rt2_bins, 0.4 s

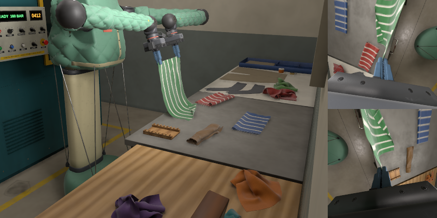R 576 -123 1092, 31 2 -95, 95 6 31, 2. L 561 115 1097, 31 2 -95, -95 -5 -31, 2. Base. Camera 1434 -1548 1393, -47 82 -32, 86 51 2

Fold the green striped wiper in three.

0 128 128 173 127 155 128 255 128 128 173 127 155 128 249 128 128 128
